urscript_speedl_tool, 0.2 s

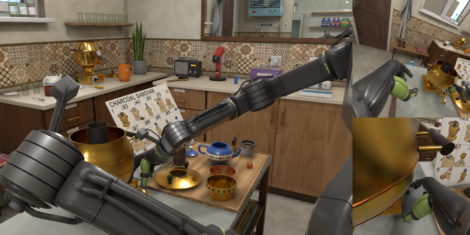R -127 474 858, -34 90 -27, -53 6 85, 89, tips 15 -4 125, 24 99 126, 6 101 125, -10 40 66, -21 39 59. L -198 241 479, 19 58 80, 97 0 -23, 20, tips 15 -22 124, 15 -71 125, 6 -43 74, -10 -40 66, -21 -39 59. Base. Camera 1279, 0 28 96, 100 0 0

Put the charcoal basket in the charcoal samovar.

speedl(in_tool([-0.079, 0.094, -0.149, -0.07, 0.12, 0.04]), a=5) # right
rq_move(45) # right
set_thumb([0.000, 0.016, 0.001]) # right
set_index([0.000, -0.014, 0.000]) # right
set_middle([-0.001, -0.013, 0.000]) # right
set_ring([0.000, 0.000, -0.005]) # right
set_little([0.000, 0.000, 0.000]) # right
speedl(in_tool([0.002, 0.001, 0.002, 0.00, 0.00, 0.00]), a=5) # left
rq_move(202) # left
set_thumb([0.000, 0.000, 0.000]) # left
set_index([0.000, 0.000, 0.000]) # left
set_middle([0.000, 0.000, 0.000]) # left
set_ring([0.000, 0.000, 0.000]) # left
set_little([0.000, 0.000, 0.000]) # left
set_base([0.000, 0.000, 0.00])
